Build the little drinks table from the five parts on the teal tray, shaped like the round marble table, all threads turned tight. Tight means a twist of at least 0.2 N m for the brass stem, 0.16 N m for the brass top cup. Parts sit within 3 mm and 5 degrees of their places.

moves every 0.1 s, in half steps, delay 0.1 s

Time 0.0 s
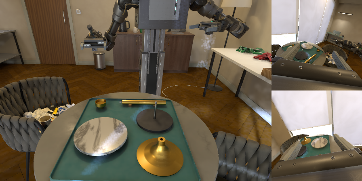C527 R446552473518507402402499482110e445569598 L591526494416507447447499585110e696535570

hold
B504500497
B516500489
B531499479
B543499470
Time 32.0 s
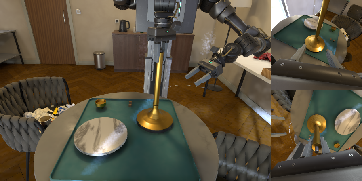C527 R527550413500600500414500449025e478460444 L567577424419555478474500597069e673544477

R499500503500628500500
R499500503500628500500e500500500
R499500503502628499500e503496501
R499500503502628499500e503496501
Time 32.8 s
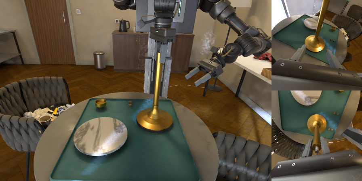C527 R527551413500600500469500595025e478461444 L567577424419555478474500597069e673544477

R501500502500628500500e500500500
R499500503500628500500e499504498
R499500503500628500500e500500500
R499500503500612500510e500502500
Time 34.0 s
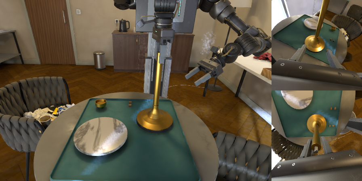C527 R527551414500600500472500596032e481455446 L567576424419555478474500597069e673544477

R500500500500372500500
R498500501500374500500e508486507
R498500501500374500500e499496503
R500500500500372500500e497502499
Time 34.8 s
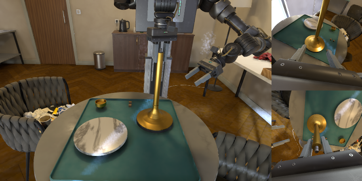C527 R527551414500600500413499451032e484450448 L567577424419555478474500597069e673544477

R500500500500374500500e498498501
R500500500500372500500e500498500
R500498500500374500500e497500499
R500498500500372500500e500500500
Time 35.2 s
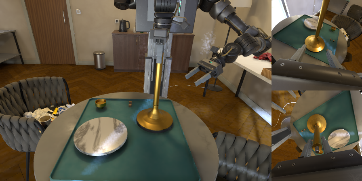C527 R527551413500600500483500401032e484450448 L567576424419555478474500597069e673544477

R500500500500372500500e501498502
R500500500500372500496e500502500
R498500501500372500500
R498500501500382500500
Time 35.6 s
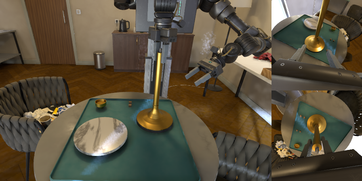C527 R528551413500600500567500426031e484450448 L567576424419555478474500597069e673544477

R500500500500422500500
R501500502500468500500
hold
hold
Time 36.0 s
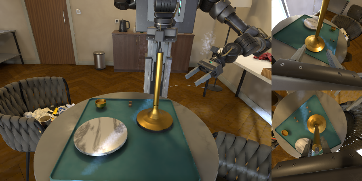C527 R528551414500600500593500463028e485448449 L567576424419555478474500597069e673544477

hold
hold
hold
R500500500500550500495
R500500500500600500500
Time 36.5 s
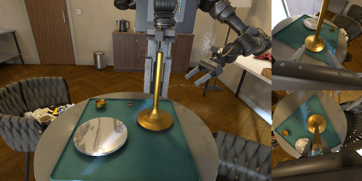C527 R527551414500600500593500463028e485448449 L567576424419555478474500597069e673544477

R498500501500624500500
R498500501500626500500
R498500501500628500496
R498500501500628500500
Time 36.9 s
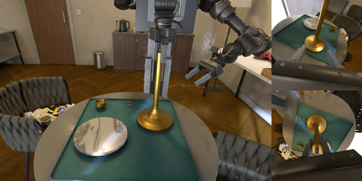C527 R528551413500600500540500408026e482453447 L567577424419555478474500597069e673544477

R496500502500628500500
R496500502499628498500
R497500504499626498500
R497500504500628500500
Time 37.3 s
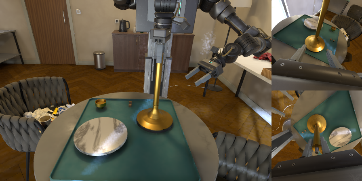C527 R528551413500600500454500411026e479459445 L568577424419555478474500597069e673544477

R497500504500628500500e498510496
R498500505500628500500e500498500
R498500505500626500500e501494502
R498500505502628499500e500500500
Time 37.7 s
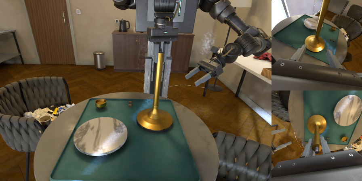C527 R527551413500600499402500481026e477462444 L567577424419555478474500597069e673544477

R501500506502628499500e500500500
R501500506502628499500e500500500
R501500506500626500500e500500500
R503500505500626500500e500500500
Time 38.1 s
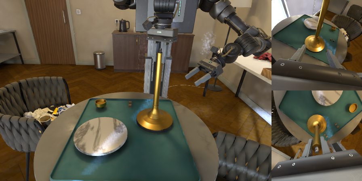C527 R527551413500600500432500573026e478462444 L567577424419555478474500597069e673544477

R502500504500626500500e500502500
R502500504499626498500e501496502
R502500504499628498500
R504500503499626498500e500500500
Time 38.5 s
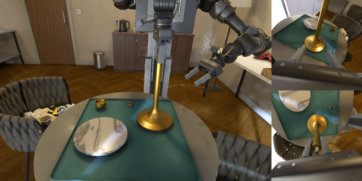C527 R527551413499600500503500600026e478462444 L567577424419555478474500597069e673544477

R503500501500626500500e498498501
R503500501500610500510e504490503
R503500501500528500507
R503500501500436500500e508478507
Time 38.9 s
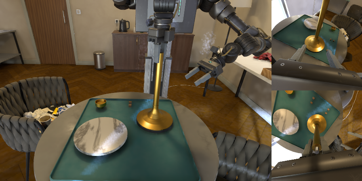C527 R527551414500600500577500563026e478461444 L567576424419555478474500597069e673544477

R500500500500386500500
R498500501500374500500e514468511
R498500501500372500500
R500498500500372500500
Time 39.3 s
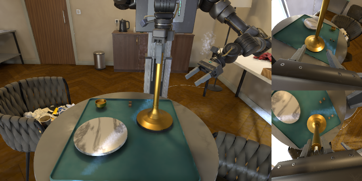C527 R527551414500600500527500596033e480457445 L567576424419555478474500597069e673544477

R500498500500372500500
R500498500500372500500
R500500500500374500500
R500500500500372500500e504492504
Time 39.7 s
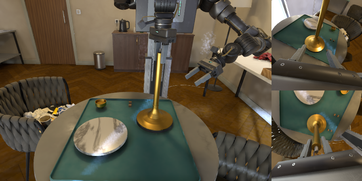C527 R527551414500600500442500581033e483452447 L567576424419555478474500597069e673544477

R498500501499372498500e498500501
R498500501499372498500e495502498
R500500500500372500500e500500500
R500500500500372500500e503498501
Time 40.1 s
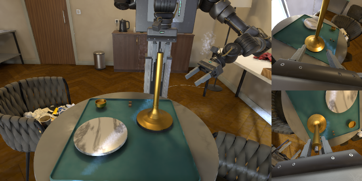C527 R527551414500600500400500505033e483450448 L567576424419555478474500597069e673544477

R500500500500372500500e500502500
R500498500500372500500e500500500
R500500500500372500500e500500500
R500500500500372500500e497502499
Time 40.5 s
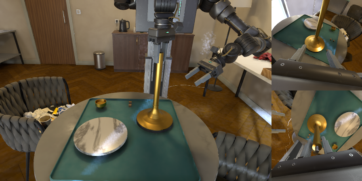C527 R527551414500600500433500425033e484450448 L567576424419555478474500597069e673544477

R500500500500372500500
R500500500500372500500e498498501
R500500500500372500500e495504498
R501500502500372500496
